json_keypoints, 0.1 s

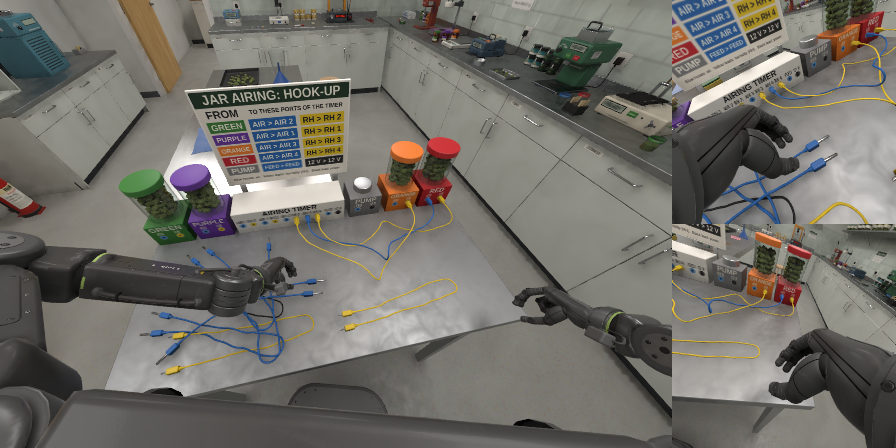R 330 -403 141, 4 38 -93, 100 -9 0, 21, tips 12 22 104, 20 56 105, 5 56 105, -8 34 55, -18 33 50. L 386 141 103, 4 -37 -93, -99 -11 1, 21, tips 12 -23 105, 20 -56 105, 5 -56 105, -8 -34 55, -18 -33 50. Base. Head 4 50. Camera 128 4 651, 64 4 -77, 7 -100 0
{"right": {"points": [325.3, -447.8, 251.9, 309.3, -400.8, 140.7, 350.3, -404.6, 140.8], "thumb": [12.2, 22.4, 104.4], "index": [19.7, 56.0, 105.2], "middle": [4.8, 56.5, 105.0], "ring": [-8.4, 33.7, 55.4], "little": [-18.1, 32.7, 50.1]}, "left": {"points": [381.7, 185.0, 214.1, 365.7, 138.5, 102.8, 406.4, 143.0, 102.6], "thumb": [12.3, -22.8, 104.7], "index": [19.6, -56.0, 105.4], "middle": [5.2, -56.5, 105.5], "ring": [-8.0, -34.3, 55.2], "little": [-17.6, -33.1, 49.9]}, "base": [0.0, 0.0, 0.000], "head": [0.068, 0.873]}

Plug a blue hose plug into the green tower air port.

{"right": {"points": [325.6, -447.8, 251.7, 309.6, -400.8, 140.6, 350.4, -404.6, 140.7], "thumb": [11.5, 22.3, 104.3], "index": [19.7, 55.6, 105.2], "little": [-17.9, 32.7, 50.2]}, "left": {"points": [382.2, 177.6, 184.5, 366.3, 130.9, 73.2, 407.0, 135.5, 73.0], "thumb": [12.4, -22.8, 104.7], "index": [19.4, -55.5, 105.1], "middle": [5.0, -57.2, 104.7], "ring": [-8.1, -34.5, 55.1], "little": [-17.8, -33.1, 49.4]}, "base": [0.0, -0.2, 0.000]}
